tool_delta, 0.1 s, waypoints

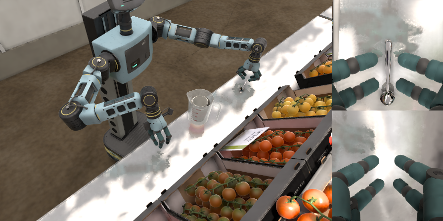R -19 829 562, 21 93 -31, 60 -37 -71, 19, tips 19 -19 131, 19 17 132, -19 16 131, -19 -13 131. L 471 888 1036, -5 100 -6, 86 1 -50, 20, tips 19 18 109, 19 -18 109, -19 -18 109, -19 18 109. Camera 907, 0 75 67, 100 0 0

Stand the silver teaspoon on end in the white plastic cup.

R500500501500500499499t500500500i500500500m500500500 L500500501499500500501t500500500i500499500m500499500r500501500
